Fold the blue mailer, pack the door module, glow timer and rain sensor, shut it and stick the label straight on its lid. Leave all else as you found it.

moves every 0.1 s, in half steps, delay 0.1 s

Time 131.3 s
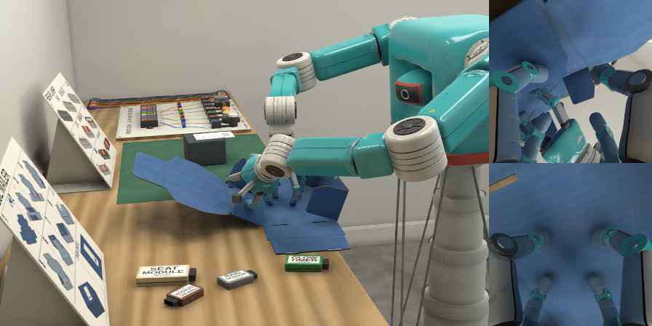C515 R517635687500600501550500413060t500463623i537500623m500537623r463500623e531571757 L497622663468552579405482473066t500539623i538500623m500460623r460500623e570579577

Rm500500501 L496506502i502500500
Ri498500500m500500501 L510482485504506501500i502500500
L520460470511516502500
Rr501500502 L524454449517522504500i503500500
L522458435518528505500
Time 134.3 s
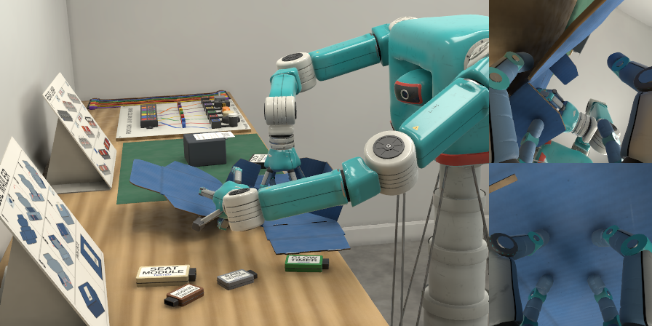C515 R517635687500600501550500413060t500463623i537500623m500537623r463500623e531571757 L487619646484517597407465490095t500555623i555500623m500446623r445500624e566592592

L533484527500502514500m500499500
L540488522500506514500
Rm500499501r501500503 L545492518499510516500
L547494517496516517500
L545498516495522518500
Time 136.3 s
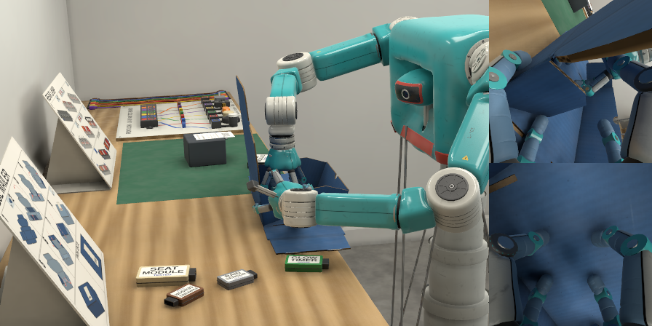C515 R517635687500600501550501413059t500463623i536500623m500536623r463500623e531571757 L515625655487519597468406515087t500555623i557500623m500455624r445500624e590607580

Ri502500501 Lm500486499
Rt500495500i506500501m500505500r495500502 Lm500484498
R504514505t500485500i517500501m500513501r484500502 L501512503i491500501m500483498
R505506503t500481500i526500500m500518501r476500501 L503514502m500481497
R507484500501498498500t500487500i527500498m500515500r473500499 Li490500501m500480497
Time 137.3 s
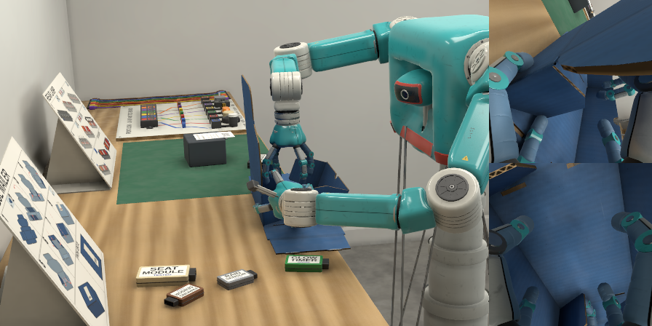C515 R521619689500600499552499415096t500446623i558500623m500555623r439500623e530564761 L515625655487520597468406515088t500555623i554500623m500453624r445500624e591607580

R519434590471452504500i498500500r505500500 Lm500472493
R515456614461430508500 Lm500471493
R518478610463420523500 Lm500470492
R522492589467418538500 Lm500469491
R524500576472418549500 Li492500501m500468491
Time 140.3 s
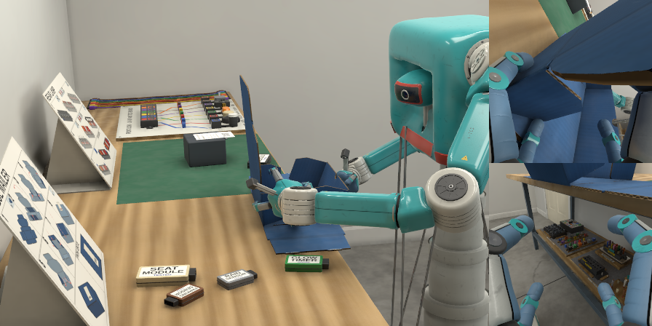C515 R553653743459503409437571532096t500445623i555500623m500555623r445500623e639619809 L515624656487519597468406514095t500555623i555500623m500446624r445500624e590607580

R500496500500500500500 Lm500464485
hold
R498498499
R492498497 Li495500500
R472498496
R456492494
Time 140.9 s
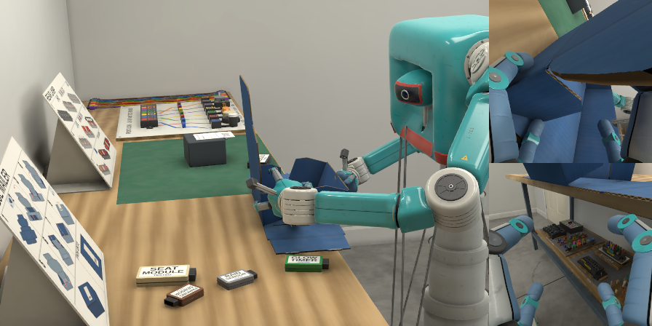C515 R552653743458503409437571532096t500445623i555500623m500555623r445500623e638619809 L515624656487519597469406514095t500555623i555500623m500446624r445500624e590607580

R450484493
R457468493
R476444493500496500500
R492428494502490501500e476472547
R498420492503480502500
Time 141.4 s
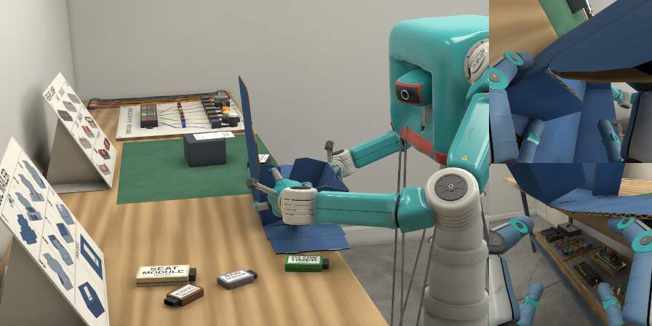C515 R542642741462504408435570530096t500445623i554500623m500555623r445500623e628618815 L515624656487519597468406514095t500555623i555500623m500446624r445500624e590606580

R498420484504470505500
R495422475504460512500 Li494500501
R493428464507454522500
R489436452509456530500
R488446442512464537500i502500500
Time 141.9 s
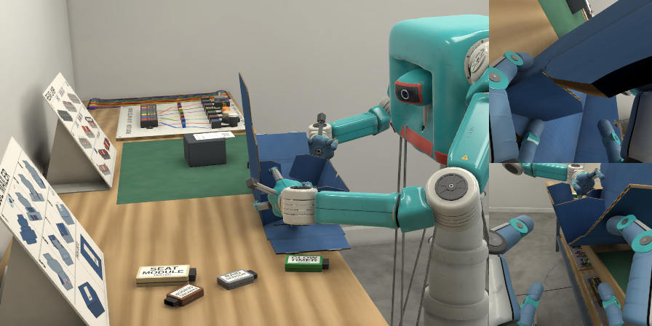C515 R542625735492507401421561511096t500445623i554500623m500555623r445500623e612613823 L515624656487519597468406514095t500555623i555500623m500446624r445500624e590606580

R488458432513478542500 Lm500464486
R489472430514492543500
R493488435515504542500
R496502445520510538500i502500500
R501510452525516531500 Lm500466486
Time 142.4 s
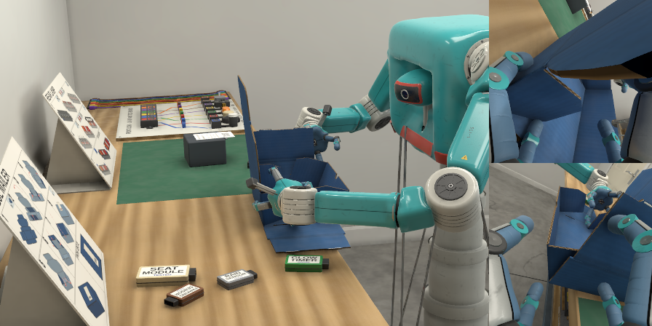C515 R540618718498519402404526507096t500445623i556500623m500555623r445500623e594613820 L515624656487519597468406514097t500555623i555500623m500444624r445500624e590606580

R500512461527520525500
R492510468524518521500i498500500
R481510475520514516500 Lm500467486
R468510483511508509500i497500500 Li493500500
R460510488505504503500
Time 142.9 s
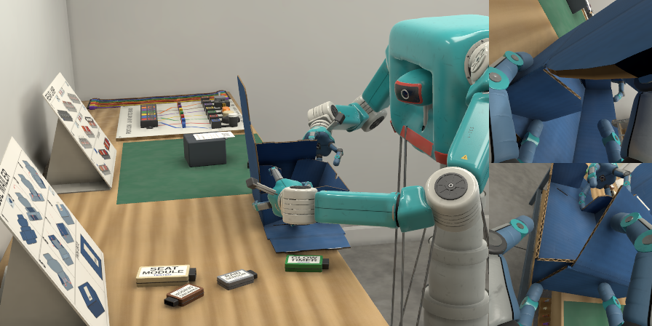C515 R537622710478537410403504525096t500446623i558500623m500555623r443500622e588612819 L515624656487519597468406514097t500555623i555500623m500444624r445500624e590606580

R463516487506506494500i495500501 Lm500467487
R476520486512508486500r505500501 Lm500468487
R488524485517510478500i494500501
R496524485520510470500r506500501
R500518486520510463500t500504500i491500501m500492500r508500501
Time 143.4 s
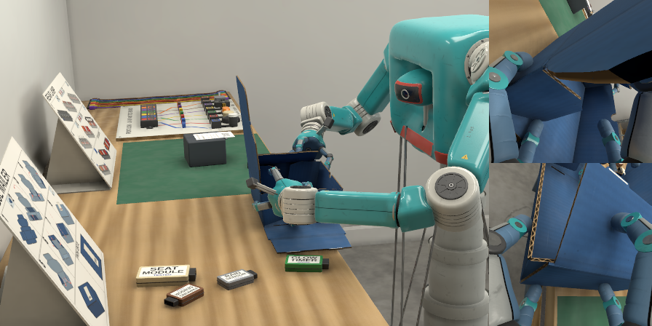C515 R531626708477548415406510531099t500444623i558500623m500556623r444500623e583614813 L515624655487519597468406514096t500555623i555500623m500445624r445500624e590606580

R503510488518508455500t500507500i488500501m500487501r509500501 Lm500468487
R507496490515504442500r507500501
R506484492512502436500t500507501r508500501 Li492500501m500469488
R501476491509500436500t500506500i493500500m500488500r511500500
R491478492510500446500t500504500i497500500m500489500r507500500
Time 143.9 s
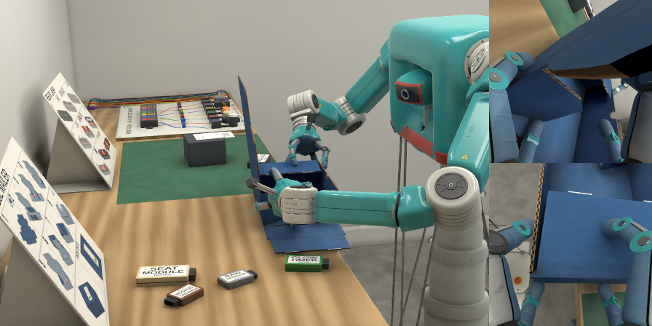C515 R532626707500566425420545540091t500450624i549500623m500554623r448500623e570612807 L515624655487520597468406515096t500555623i555500623m500445624r445500624e590606580

R469486489507500468500t500501500i500501500m500491500r504501500
R450496485506498492500t500499500m500493500r503500500
R447502486506498506500t500493500i508500500m500503501r496500500 Li492500500m500470488
R453506488504498512500i508500500m500505501
R462514492502500516500i508500500
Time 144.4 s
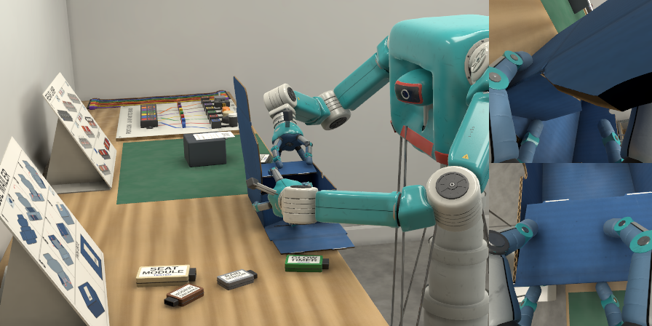C515 R523624705510571431427553544090t500448623i552500623m500552623r441500622e559606800 L515624655487520597468407515096t500555623i556500623m500445624r445500624e590606579

R476514496500500514500m500504500r505500501
R489508498499500509500m500501500r506500501 Lm500470489
Rt500502500i499500500m500499500r506500501
R498502499i497500500r507500501
Rt500504500 Lm500471489
R497502498r508500501 Li491500501
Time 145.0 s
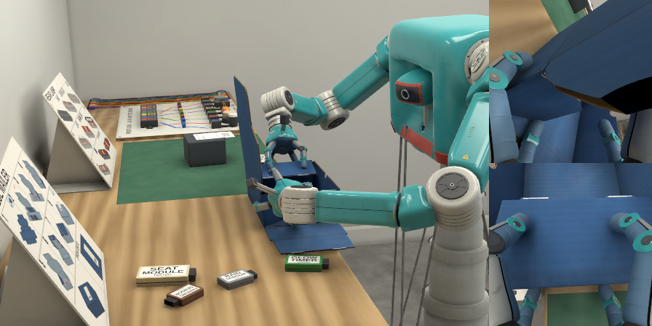C515 R519626705504572431423546544099t500443623i557500623m500555624r441500623e557606799 L515624655487520597468407515096t500555623i555500623m500445623r445500624e590606579

R492500497503500502500t500505500r509500501
R491498496507500507500r510500501 Li490500501
R487498494511498509500t500505501 Lm500471490
R486496493512498511500t500505501r510500501
R486496493512498511500
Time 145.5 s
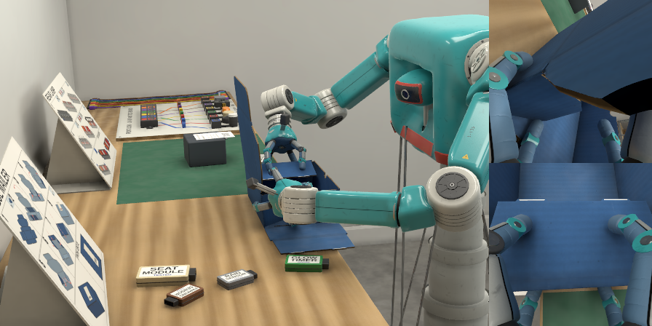C515 R518626704502576435421541545097t500444623i555500623m500555624r444500623e555604798 L515624655486520597468407515096t500555623i555500623m500445623r445500624e590606579

R487496491512498511500
R486498493514500512500r509500500
R487500494516500513500t500504500
R490500493519502515500m500500499
R490502493519506518500t500504500
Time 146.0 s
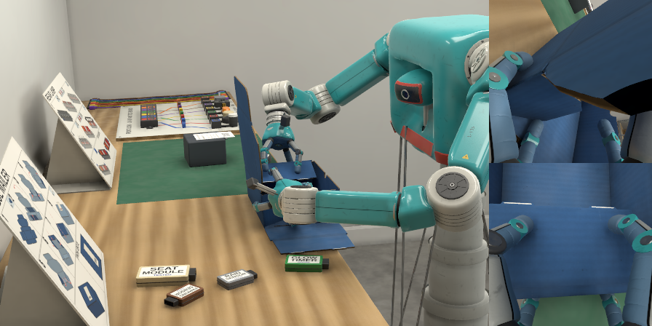C515 R514625703494583445417527549096t500445623i555500623m500555624r447500623e550600795 L515624655486520597468407515096t500555623i555500623m500445623r445500624e590606579

R489502495521506519500 Li489500501
R491504496523506520500r505500501e485494476
R491504496523506520500r504500501 Lm500472491
R492506497521506519500t500502500r502500501
R491506499519508518500r501500500
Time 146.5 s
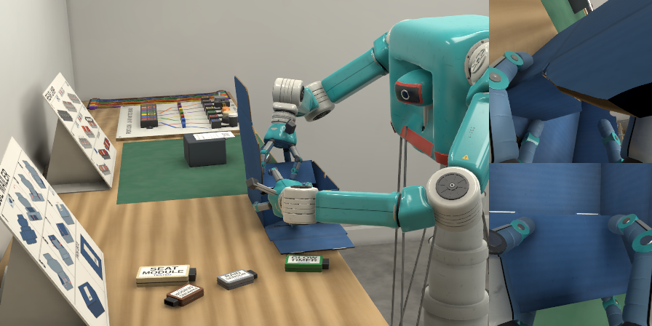C515 R512626702477590462417502556095t500447623i555500623m500555623r449500623e545597789 L515624655486520597468407515096t500555623i555500623m500445623r445500624e590606579

R493506500519510518500t500501500
R493508500519510518500r498500500
R491508499519508518500r496500500
R492506502516506516500t500500501r495500500 Li489500500
R493504503511506512500
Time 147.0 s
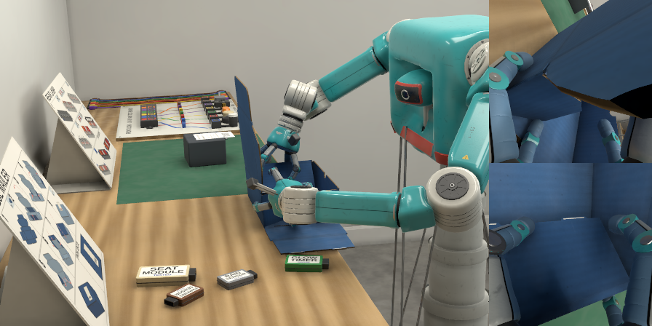C515 R509627702460589481423478561095t500447623i555500623m500555623r449500624e542595783 L515624655486520597468407515096t500555623i555500623m500445624r445500624e590606579

R496502502507504507500 Lm500473491
R496502502504502505500
R497502505504500505500t500501500
R497502505
R497500505502502504500
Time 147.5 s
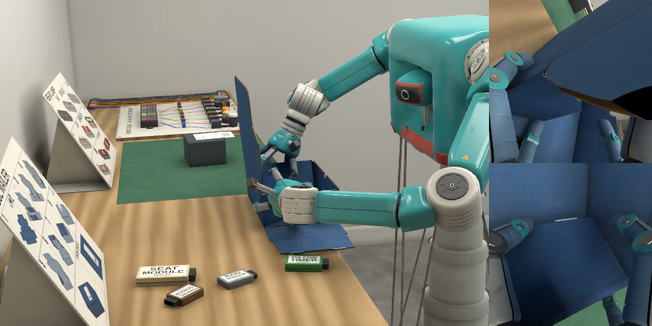C515 R508628703453587488427469561096t500445624i555500623m500555623r446500624e541594781 L515624655487520597468407515096t500555623i555500623m500445624r445500624e590606579

hold
R498500503
R497500505
R497500505502500501500t500503500 Lm500474492
R498500506
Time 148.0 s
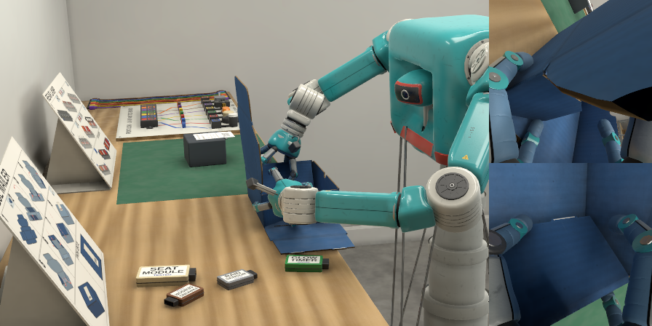C515 R508628704451587489428467562097t500444623i555500623m500555623r446500624e541594781 L515624655487520597468407515096t500555623i555500623m500445624r445500624e590606579

hold
R499500504t500504500
hold
R499498502 Li489500501
R499498502
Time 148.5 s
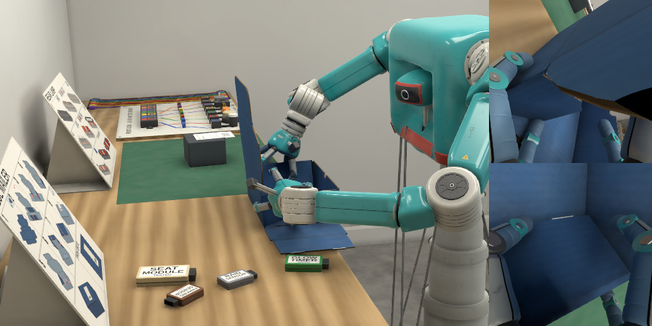C515 R508628705451586489428467561096t500445623i555500623m500555623r446500624e542594782 L515624655487520597468407515096t500555623i555500623m500445624r445500624e590606579

hold
Lm500475492
Lm500475492
Lm500475492
Lm500475491
hold
hold
Rt500504500
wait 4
Li488500500
Rt500502501
hold
hold
Rt500502500
hold
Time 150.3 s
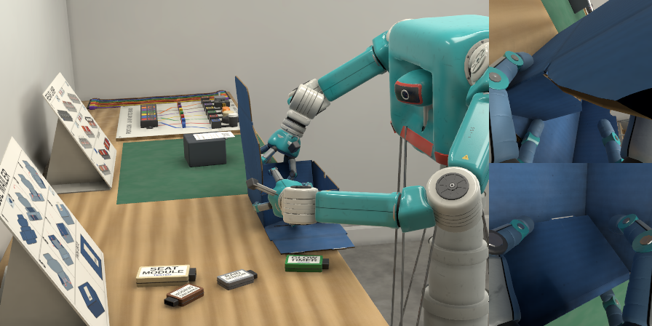C515 R508628705451586489428467561096t500446623i555500623m500555623r446500624e542594782 L515624655487520597468407515095t500555623i555500623m500446624r445500624e590606579

Lm500473491
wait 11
Rt500501499
hold
hold
hold
hold
Rt500502501
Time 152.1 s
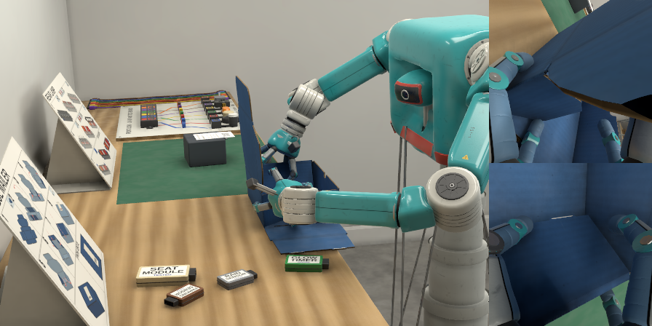C515 R508628705451586490429467561096t500445622i555500623m500555623r446500624e542594782 L515624655487520597468407515095t500555623i555500623m500446623r445500624e590606579

Lm500472491
hold
hold
hold
Li489500501
hold
Lm500473491
hold
Li490500500
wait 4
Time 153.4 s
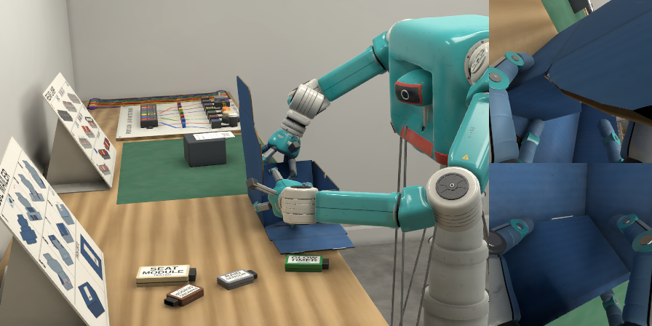C515 R508628705451586489428467561096t500445623i555500623m500555623r446500624e542594782 L515624655487520597468407515096t500555623i554500623m500446624r445500624e590606579

hold
hold
hold
Rt500501500
hold
Li491500501
hold
hold
hold
hold
Li491500500
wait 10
Li492500501
hold
hold
hold
Li492500500
hold
Rt500502501
hold
hold
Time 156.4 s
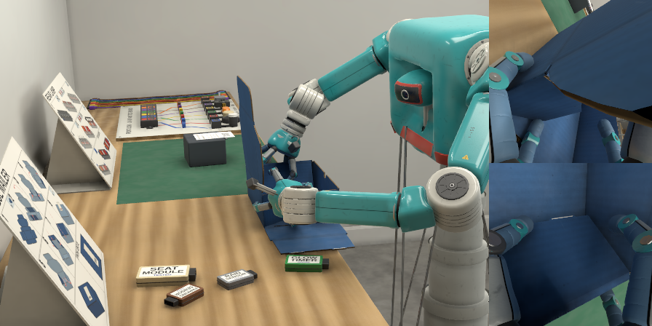C515 R508628705451586489428467561096t500445624i555500623m500555623r446500624e542594782 L515624655487520597468407515096t500555623i554500623m500446624r445500624e590606579

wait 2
Rt500501500
hold
Rt500501499
Rm500498500
Rt500505500i495500500m500494501r504500500
Rt500505500
Ri495500500m500494500
Ri495500500m500495500r504500500
Rt500504500i495500500m500495500r504500500
Rt500499500i495500500m500495500r504500500 Li493500501
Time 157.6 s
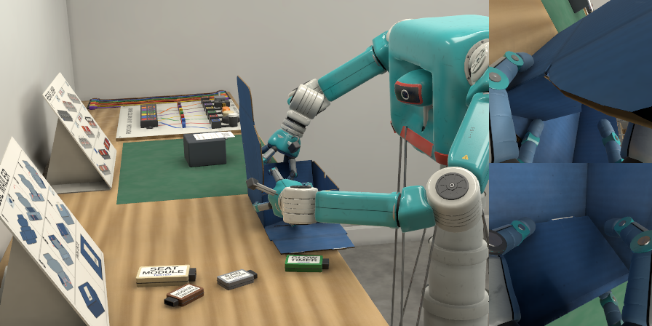C515 R508628705451586490428467561087t500448623i549500623m500548623r450500624e542594782 L515624655487520597468407515096t500555623i554500623m500446624r445500624e590606579

Ri495500500m500495500r504500500
Ri495500500m500495500r504500500
Ri495500500m500495500r505500500
Ri495500500m500495500r505500500
Ri495500500m500495500r505500500
Ri495500500m500495500r505500500
Ri495500500m500495500r505500500 Lm500474492
Ri495500500m500495500r505500500
Ri495500500m500495500r505500500
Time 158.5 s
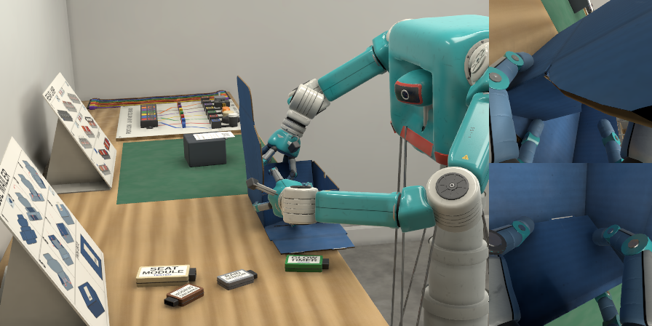C515 R508628705451586489428467561076t500446623i537500623m500536623r461500624e542594782 L515624655487520597468407515096t500555623i555500623m500446624r445500624e590606579

Ri495500500m500495500r506500500
Ri495500500m500495500r506500500 Lm500474491
Ri495500500m500495500r506500500 Li493500500
Ri495500500m500495500r506500500
Ri495500500m500495500r506500500
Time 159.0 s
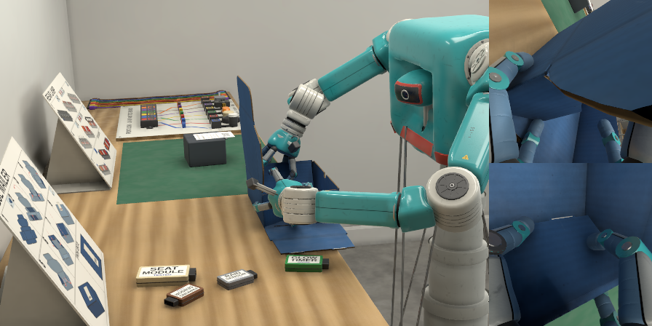C515 R508628705451586489428467561068t500446623i530500623m500528623r470500624e542594782 L515624655487520597468407515095t500555623i555500623m500446624r445500624e590606579

Ri498500500m500495500r506500500
Ri500500499m500494500r506500500
Rm500499499r506500499
Rt500510500i490500497m500490496r510500496
Rt500522498i474500490m500476488r524500488 Lm500473492
